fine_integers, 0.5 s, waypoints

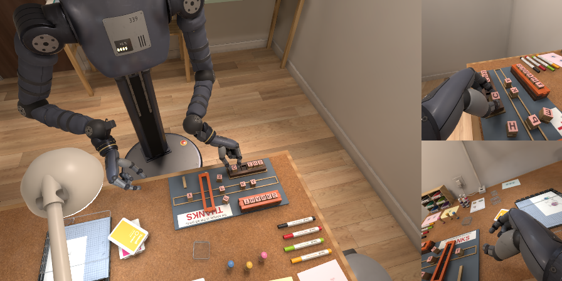R 439 -150 124, 54 61 -57, 75 -66 0, 15, tips 15 26 124, 15 67 125, 6 43 74, -10 40 66, -21 39 60. L 509 180 57, 63 -5 -78, -26 -95 -15, 5, tips 16 -33 124, 17 -61 125, 7 -45 63, -10 -43 55, -22 -42 51. Base. Camera 864 -123 811, -53 30 -79, 49 87 0
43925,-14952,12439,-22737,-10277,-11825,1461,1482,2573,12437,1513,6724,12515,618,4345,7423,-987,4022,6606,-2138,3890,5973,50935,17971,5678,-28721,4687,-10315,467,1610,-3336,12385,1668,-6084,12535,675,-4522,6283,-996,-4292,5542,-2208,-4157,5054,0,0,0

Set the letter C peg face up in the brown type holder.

43912,-14923,12445,-22738,-10279,-11824,1428,1467,2614,12410,1483,6768,12518,611,4338,7425,-992,4022,6578,-2101,3968,5902,50624,18549,4588,-29469,4023,-12179,0,1810,-4720,11919,1848,-4575,12016,675,-4448,6253,-1008,-4312,5524,-2176,-4156,5047,3,1,1
